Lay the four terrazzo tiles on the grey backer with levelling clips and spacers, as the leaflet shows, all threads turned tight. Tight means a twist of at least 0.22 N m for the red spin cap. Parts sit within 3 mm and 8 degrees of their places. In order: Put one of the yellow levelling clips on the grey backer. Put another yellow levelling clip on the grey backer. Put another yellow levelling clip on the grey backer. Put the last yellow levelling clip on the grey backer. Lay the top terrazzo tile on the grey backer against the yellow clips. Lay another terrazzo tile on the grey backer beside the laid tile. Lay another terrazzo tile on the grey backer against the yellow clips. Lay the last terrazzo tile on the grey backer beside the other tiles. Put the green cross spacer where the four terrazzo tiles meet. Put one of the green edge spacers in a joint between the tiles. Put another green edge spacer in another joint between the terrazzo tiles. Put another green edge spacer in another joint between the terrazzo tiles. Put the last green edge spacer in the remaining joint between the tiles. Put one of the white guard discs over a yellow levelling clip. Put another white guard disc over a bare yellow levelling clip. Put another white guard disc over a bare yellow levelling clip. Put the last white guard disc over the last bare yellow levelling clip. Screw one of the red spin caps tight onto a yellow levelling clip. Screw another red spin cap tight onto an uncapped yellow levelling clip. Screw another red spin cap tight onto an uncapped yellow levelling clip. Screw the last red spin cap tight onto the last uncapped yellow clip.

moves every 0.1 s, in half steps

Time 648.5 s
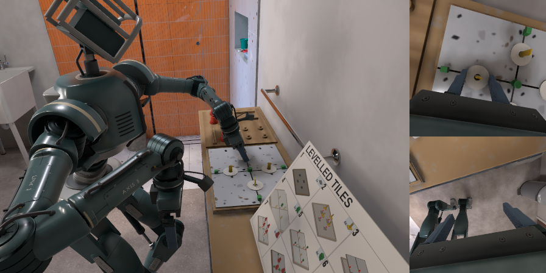C527 R474629379497600499501499400110e423585328 L532651494539592503506501400049e487598564

L500500500
L503498500
L504498501
L504498501
L503500500
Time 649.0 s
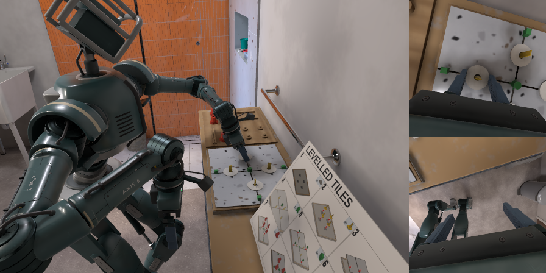C527 R474629379497600499501499400110e423585328 L533651494539592503506501400049e487598564

hold
hold
hold
L500500500500500500514
hold
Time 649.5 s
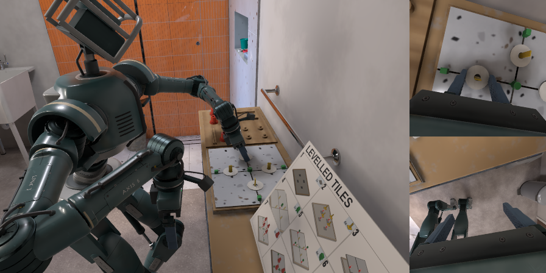C527 R474629379497600499501499400110e423585328 L533651494539592503506501400053e487598564

hold
hold
L500490500
L500474500
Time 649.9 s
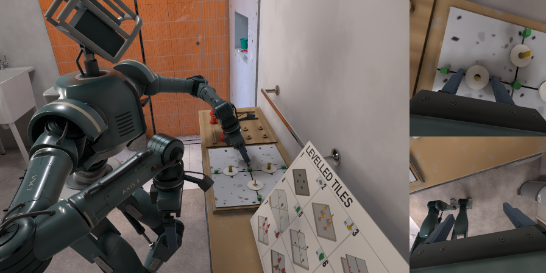C527 R475629379497600499501499400110e423585328 L533650494539592503506501400063e487597564

L498454503e505476503
L496438509e502466511
L489440526499494504485
L479460551499484509500
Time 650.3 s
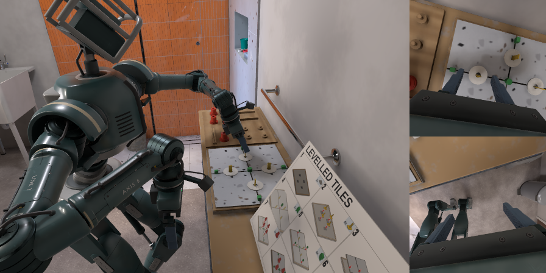C527 R475629379497600499501499400110e423585328 L533640496539592503506501400062e487592566

L469482576495474514500
L463496591494468515500
L460502599496466517500
L459504600496466517500
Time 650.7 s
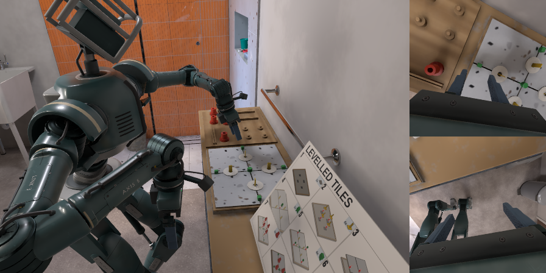C527 R474629379497600499501499400110e423585328 L525637514527596507528499404048e476588578

L460504599494466515500
L462504596494468515500
L466504583495472514500
L475508563498478510500
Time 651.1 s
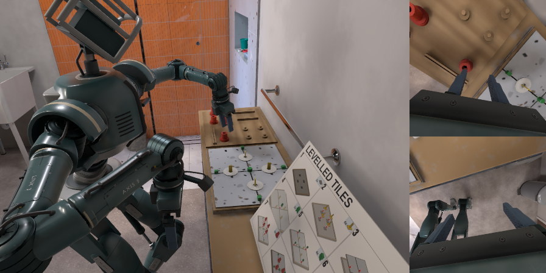C527 R474629379497600499501499400110e423585328 L517638534515599508549500413048e461584588

L484514540500486507500
L491520520499494504500
L496520509
L499514504
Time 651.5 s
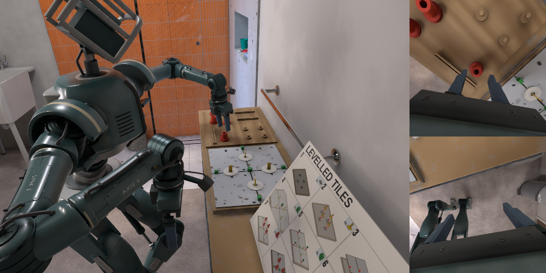C527 R474629379497600499501499400110e423585328 L514641540511599508555501416048e457583590

L500508500
L500504500
hold
hold
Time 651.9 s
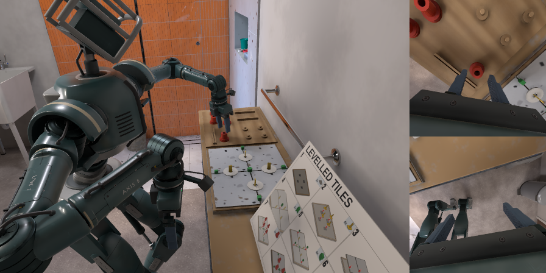C527 R474629379497600499501499400110e423585328 L514642540511599508555501416048e457583590

hold
hold
L502518501
L502536501
L502542501
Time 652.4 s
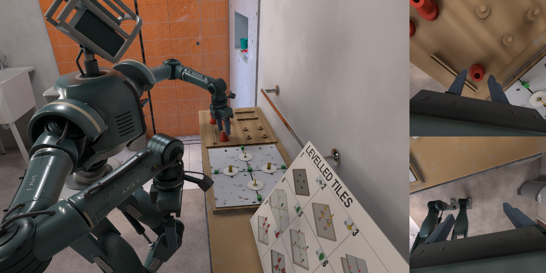C527 R475629379497600499501499400110e423585328 L514647540511599508555501416048e457584590

L500536500
L500524500
L500514500
L502506501
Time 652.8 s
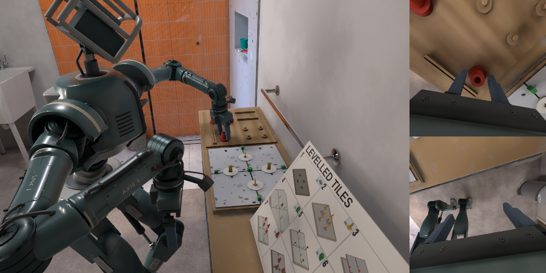C527 R474629379497600499501499400110e423585328 L514651540511599508555501416048e457585589

hold
hold
L500500500500500500469
hold
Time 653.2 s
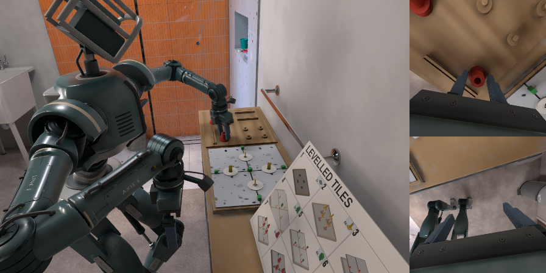C527 R474629379497600499501499400110e423585328 L515652540511599508555501416038e457585589

hold
hold
hold
hold
L500496500
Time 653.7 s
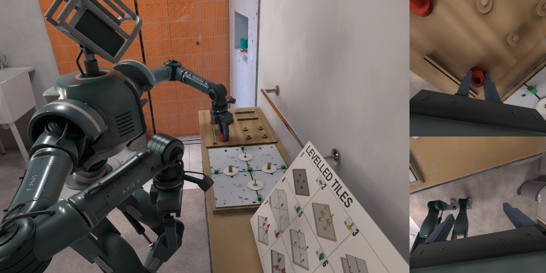C527 R474629379497600499501499400110e423585328 L515652540511599508555501416026e457585589

L498480499
L500460500
L502436497
L504424491
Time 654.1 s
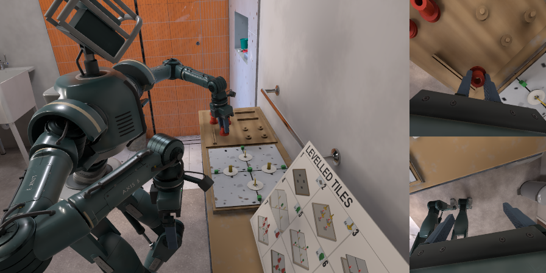C527 R474629379497600499501499400110e423585328 L515642540511599508555501416026e457583590

L515436469e535494485
L529460445
L544482421
L551496406
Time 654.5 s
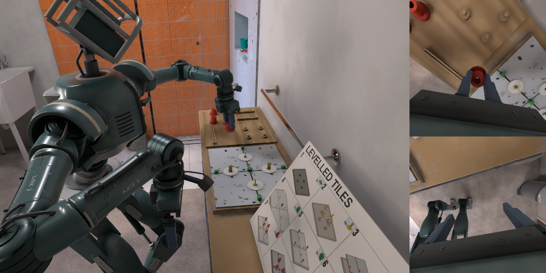C527 R474629379497600499501499400110e423585328 L520634530511599508555501416026e468584584

L556500400
L557502398
L554502399
L554502399
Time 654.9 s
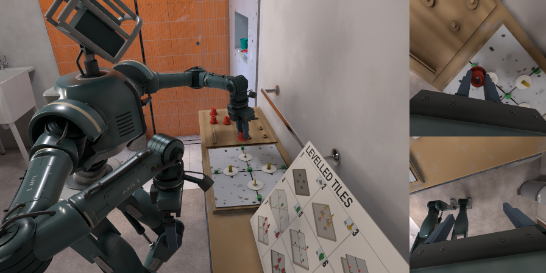C527 R475629379497600499501499400110e423585328 L533635506511599509555501416026e487589567

L554502399e566502407
L556502400e558496404
L556500400
L553500403
